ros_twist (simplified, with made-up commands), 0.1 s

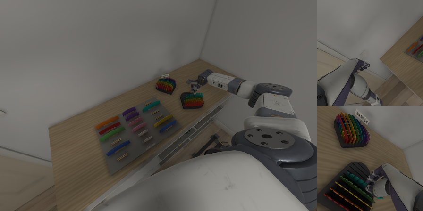R 555 -575 83, -19 -4 -98, 93 -32 -16, 0, tips 16 41 124, 22 53 123, 5 52 124, -10 41 67, -21 38 63. L 357 513 489, 0 0 -100, -100 0 0, 96, tips 15 12 123, 21 -106 124, 4 -106 125, -13 -107 122, -28 -104 102. Base. Head -26 50. Camera 119 -34 687, 57 -28 -77, -44 -90 0

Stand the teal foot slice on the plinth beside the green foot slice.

right_twist: {linear: {x: 0.006, y: 0.017, z: 0.000}, angular: {x: -0.05, y: -0.11, z: 0.00}}
right_gripper: {position: 0.000}
right_thumb: {thumb_x: 0.000, thumb_y: 0.000, thumb_z: 0.000}
right_index: {index_x: 0.000, index_y: 0.000, index_z: 0.000}
right_middle: {middle_x: 0.000, middle_y: 0.000, middle_z: 0.000}
right_ring: {ring_x: 0.000, ring_y: 0.000, ring_z: 0.000}
right_little: {little_x: 0.000, little_y: 0.000, little_z: 0.000}
left_twist: {linear: {x: 0.000, y: 0.000, z: 0.000}, angular: {x: 0.00, y: 0.00, z: 0.00}}
left_gripper: {position: 0.096}
left_thumb: {thumb_x: 0.000, thumb_y: 0.000, thumb_z: 0.000}
left_index: {index_x: 0.000, index_y: 0.000, index_z: 0.000}
left_middle: {middle_x: 0.000, middle_y: 0.000, middle_z: 0.000}
left_ring: {ring_x: 0.000, ring_y: 0.000, ring_z: 0.000}
left_little: {little_x: 0.000, little_y: 0.000, little_z: 0.000}
cmd_vel: {linear: {x: 0.000, y: 0.000}, angular: {z: 0.00}}
head: {pan: 0.00, tilt: 0.00}
